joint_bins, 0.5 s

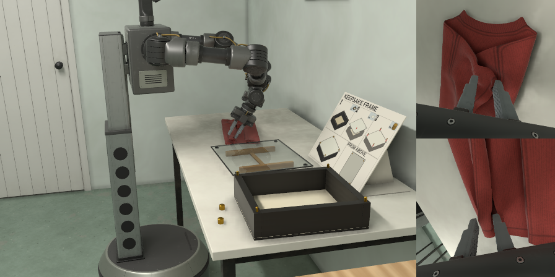R joints 85 14 -117 90 -62 26 -90, 404 -106 39, -49 12 -86, 84 -20 -51, 24. L joints 89 -3 -140 50 -69 46 39, 548 166 50, -40 9 -91, 89 -21 -41, 26. Torso joints 770. Base. Camera -115 -2042 639, 19 94 -29, 98 -21 -4

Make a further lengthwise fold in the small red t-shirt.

150 126 133 172 127 78 170 64 150 171 166 196 141 62 159 62 129 128 128 128
